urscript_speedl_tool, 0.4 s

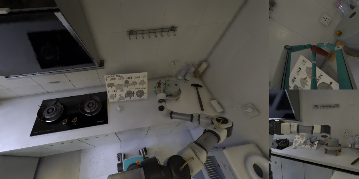R 235 783 620, 8 6 100, 1 100 -6, 23, tips 0 -16 197, 17 9 199, -17 8 199. Base. Camera 1026, 0 82 57, 100 0 0

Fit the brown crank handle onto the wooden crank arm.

speedl(in_tool([0.000, 0.021, -0.001, 0.00, 0.00, 0.00]), a=5)
rq_move(243)
set_thumb([0.000, 0.000, 0.000])
set_index([0.000, 0.000, 0.000])
set_middle([0.000, 0.000, 0.000])
set_base([0.000, 0.000, 0.000])
